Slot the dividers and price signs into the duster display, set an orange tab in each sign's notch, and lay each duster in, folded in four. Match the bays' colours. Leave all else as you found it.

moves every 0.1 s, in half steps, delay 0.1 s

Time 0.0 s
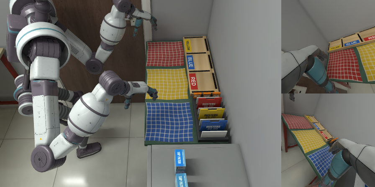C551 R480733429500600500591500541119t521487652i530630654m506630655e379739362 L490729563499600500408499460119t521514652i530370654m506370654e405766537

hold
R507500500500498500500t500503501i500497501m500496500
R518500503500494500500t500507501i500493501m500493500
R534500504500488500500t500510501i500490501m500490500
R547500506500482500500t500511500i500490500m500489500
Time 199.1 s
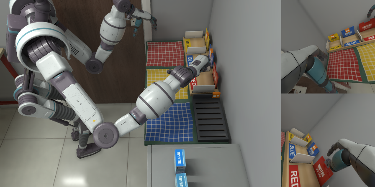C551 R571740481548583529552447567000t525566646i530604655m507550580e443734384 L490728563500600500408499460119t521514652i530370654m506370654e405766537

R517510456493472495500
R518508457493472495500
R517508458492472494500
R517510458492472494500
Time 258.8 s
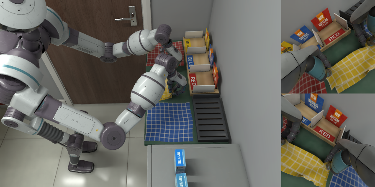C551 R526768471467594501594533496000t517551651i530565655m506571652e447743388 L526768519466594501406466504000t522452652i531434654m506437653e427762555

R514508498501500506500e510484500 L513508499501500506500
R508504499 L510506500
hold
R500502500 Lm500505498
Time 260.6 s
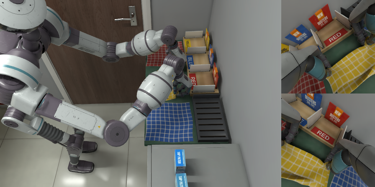C551 R532771471463593502593537497000t517551651i530565655m506571652e452735387 L531771518462593502407462504000t522451652i530434655m506437653e431759553

hold
R501500498t506515495i499485494m501500500 L502500501t502483494i499513495m500503498
Rt505501499i500499498m500506501 L503500500t501497498i500500498m499493500
R503500500499500502500t504485502i500516500m500513502 Lt500513501i500486500m499481501
Rt504479502i500521500m500514502 L503498500t500519501i500481500m500481501
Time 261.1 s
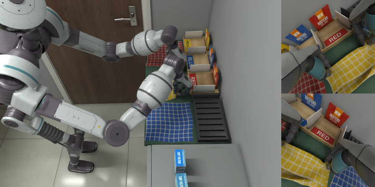C551 R532770471463593502593537497000t517551651i530565655m506572652e452735387 L531771518462593502407462503000t522451652i530433654m506435653e431759553

Rt503479502i500521499 Lt499520502i500482501m500484501
R500500500t501489501i500510500 Lt499510500i500491500m500493500
Rt500497500i500502500 L501500498t500503500i500498500
R502500501 L503500500498500499500
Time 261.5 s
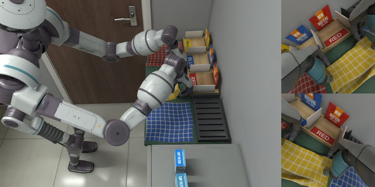C551 R532770471462593501592538496037t522529653i530587654m506586654e453734387 L532770518462593502407462503036t521470653i530414655m506414654e432759553

R502500501
L502500501
hold
hold
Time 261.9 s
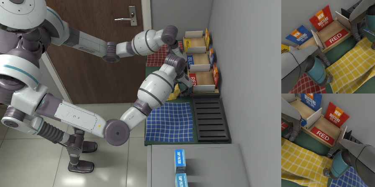C551 R533770471462593501592538496036t521529653i530586655m506586654e453734388 L532770518463593501407463504036t521470653i530414654m506414654e432759553

hold
R503496500 L503496500
R504492501 L506492499
R507486500501500498500 L508486499
R506482499500500497500 L508482499501500498500
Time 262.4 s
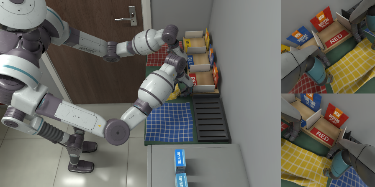C551 R533769471462593501593538496036t521529653i530586655m506586654e453734388 L533769518463593501407463504036t521470653i530414654m506414654e432758553

R503474500500500493500 L506476499502500494500
R499472502500500490500 L503472500501500491500
R500470500500500490500 L502470501500500490500
R500470500500500490500 L503472500500500490500
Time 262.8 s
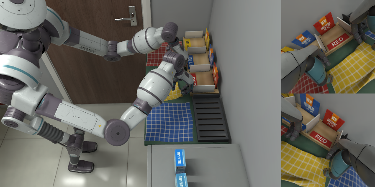C551 R534764471468595501594533496036t521529653i530586655m506586654e453733387 L534764518467594502406467504036t521470653i530414654m506414654e434757553

R500474500500500490500 L500474500500500490500
R498478499499500492500 L498478499500500490500
R498484499500500493500 L499482502499500492500
R497488500501500496500 L499488502
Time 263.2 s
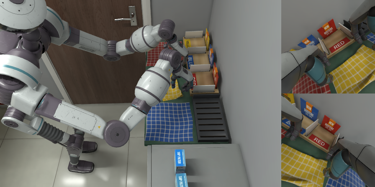C551 R534759471474597501597526496036t521529653i530586655m506586654e453732385 L535759518475597501403475504036t521470653i530414654m506414654e433757554

R499494502500500497500
hold
hold
hold
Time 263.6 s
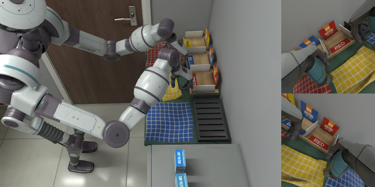C551 R534757471476597501597524496036t521529653i530586655m506586654e453732384 L535758518475597501403475504036t521470653i530414654m506414654e433757555

R496504499500498497500 L496502499501500496500
R493508500500498493500 L490506500500500493500
R488514499500500490500 L483512500498500489500
R486516500500500486500 L478514499499500484500
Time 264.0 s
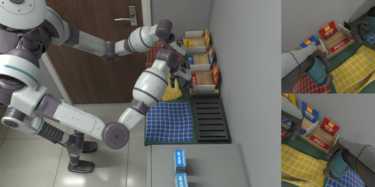C551 R533759471480598501598520497036t521529653i530586655m506586654e452733383 L534758518479598501402479504036t521470653i530414654m506414654e431759555

R483520500500500483500 L474518499500500483500
R482522502500500483500e480518476 L474520499500500483500
R482528502498500486500 L476524500499500484500
R486528500499500487500 L477526501498500486500
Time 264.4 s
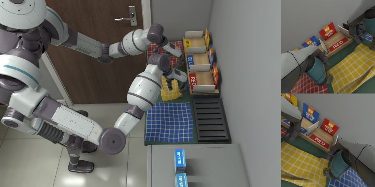C551 R530763471492600500600508497036t521529653i530586655m506586654e448737378 L529763518492600501400492504036t521470653i530414654m506414654e420765558

R487528501501500488500 L479528502498500489500
R487526501500500490500 L483528500500500490500
R493524500 L488528499
R497524500 L493526500500500497500
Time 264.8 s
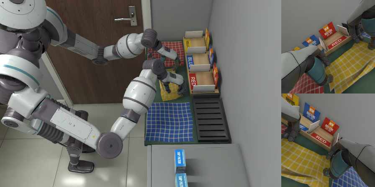C551 R528769471500600500600500497036t521529653i530586655m506586654e444741375 L525768518500600500400500504036t521470653i530414654m506414654e410771560

R498520499 L496520499
R497514500 L497514500
hold
L500504500
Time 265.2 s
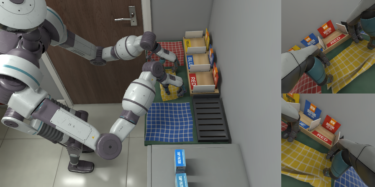C551 R527772471499600500600501497036t521529653i530586655m506586654e442743375 L524772518501600500400501504036t521470653i530414654m506414654e406772561

hold
hold
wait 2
R500502500
L500502500
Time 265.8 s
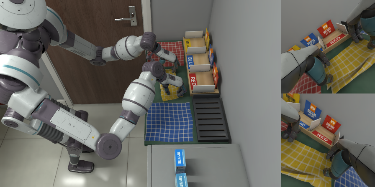C551 R527772471499600500600501497036t521529653i530586655m506586654e442743375 L524772518501600500400501504036t521470653i530414654m506414654e406772561

hold
R500502500 L500502500
L498502499
R498502499 L497502498
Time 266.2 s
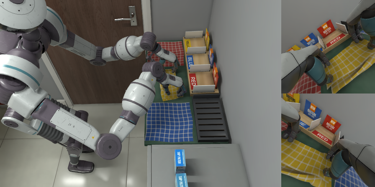C551 R527773471499600500600501497036t521529653i530586655m506586654e442744375 L524773518501600500400501504036t521470653i530414654m506414654e406772561

R498502496 L494502498
R498502496 L492502497
R497502498 L492502497
R497502498 L492502497
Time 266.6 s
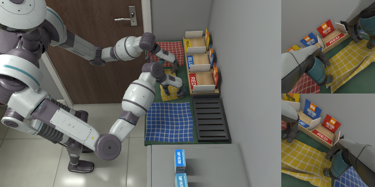C551 R527773470500600500600500497036t521529653i530586655m506586654e442744374 L523773517501600500400501504036t521470653i530414654m506414654e405773561

R495504497 L492502497
R495502497 L492502497
R497502498 L492502497
R500502497
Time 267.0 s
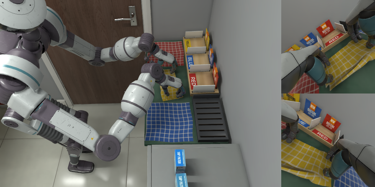C551 R526774470500600500600500497036t521529653i530586655m506586654e441744374 L521773517501600500400501504035t521469653i530414654m506414654e404774561

L498502499
hold
Lt500502501
hold
R497502498m499500500 L496502499t500503501
R494502498i499500500 L494502498
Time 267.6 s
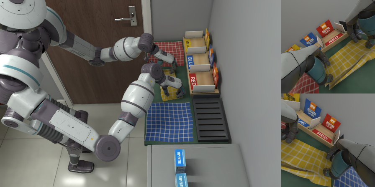C551 R526774469500600500600500497036t521529653i530586655m506586654e441744373 L521773517500600500400500504034t521469653i530414654m506414654e404774561

R494502498 L492502497t500504500
R494502498 L491502496
R492502497 L490502497t501504500
R492502497i500500499 L491502499
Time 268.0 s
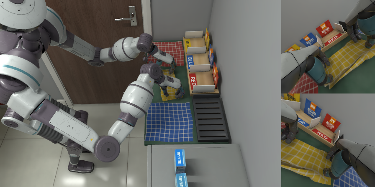C551 R525774469500600500600500497037t521530653i529587655m505586654e440745373 L519773516500600500400500504035t521470653i530414654m506414654e403774561

R494502498m501500500 L492502497t501504501
R494502498 L492502497
R494500498i501499500 L492502497
R492502497m500499500 L492502497
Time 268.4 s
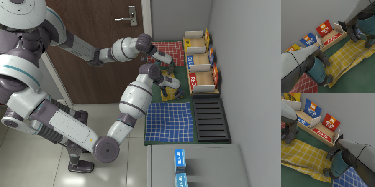C551 R523774469500600500600500497037t521530653i529587654m506587654e440745372 L518773515501600500400501504036t521470653i530414654m506414654e401775561

R492502497t500503500i500500501 L492502497
R494500498t500506499i500499500m500498500 L492502497
Rt500507499i500497500m500497500 L494502498
Rt500504499
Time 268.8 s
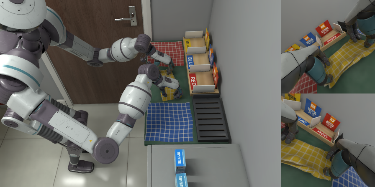C551 R522774468500600500600500497032t522533653i530586654m506586654e439746371 L516773515500600500400500504036t521470653i530414654m506414654e400775561

Rt500501500i500499500
Rm500499500
Rt500499501 Li500499500m500499500
R500498500t500495501i500503500m500503500 L500496500t501508500i500496500m500496500
R500492500t500483502i500514501m500514501 L500488500t501513500i500493500m500492500
R500484500t500472501i500525501m500521501 L501476498500502500500t501516500i500490500m500490500
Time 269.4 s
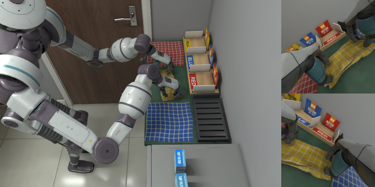C551 R522774468499600500600500497030t522535653i530585654m506584654e439746371 L516773515500600500400500504039t522472653i530413654m506413654e400775561

R500476500t500473500i500524500m500521500 L501468498500504500500t500510500i500489500m500489500
R500472497t500482499i500515499m500517499 L502468497500506500500t499507500i500489500m500489500
R500472490 L503472495500510500500t499506500i500489500m500489500
R499474484501502498500 L503480492500514500500t499508500i500489500m500489500
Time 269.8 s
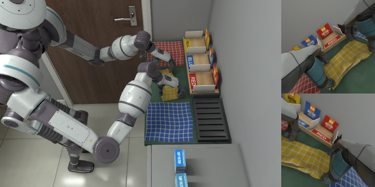C551 R522769468500600500600500497084t522505654i530611655m506609655e440744371 L516767514500600500400500506067t522487653i530400655m506399654e404773561

R497476480 L504490491500518500500t500509500i500490500m500491500
R496480475500500500500 L504496488502520501500i500494500
R498484469 L504496488500522500500
R497488466e495488469 L504498488499522502500
